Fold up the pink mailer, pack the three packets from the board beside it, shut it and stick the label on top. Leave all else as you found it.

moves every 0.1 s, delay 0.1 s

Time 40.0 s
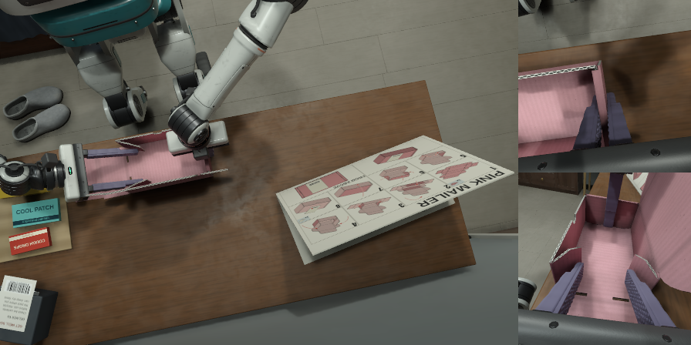C581 R424742297585550518521500402067e303690319 L467746306500600499598500521009e510645358

R472496494500500500490
R458493491500500500490
R452491489499499500460
R452491490495496500460
R456492491481486501460
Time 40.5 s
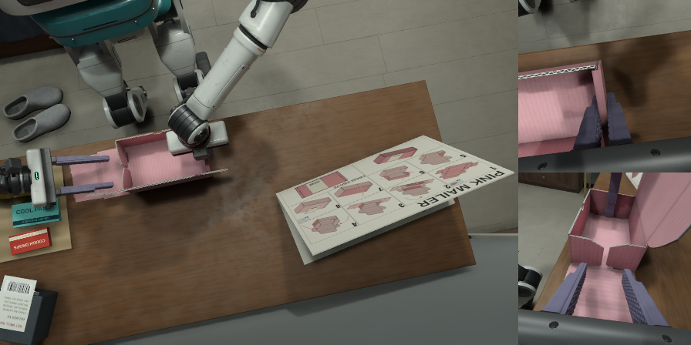C581 R405739293585550517522498402055e292687326 L467746306500600499598500521009e510645358

R461495492467475501460
R463497492460469501477e492487505
R462498492459469502500
R462497492459469502500
R465498493462471502500
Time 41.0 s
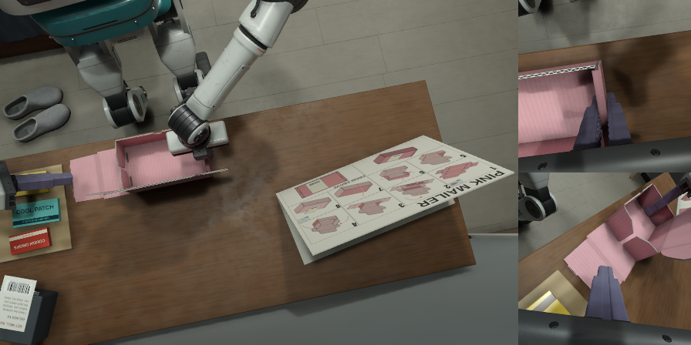C581 R382737289574565518562445444000e285680332 L467746306500600499598500521009e510645358

R479499496477482501500
hold
R500500500
hold
R500500500500500500500 L500502501500500500490
R500501501 L500502501500500504500
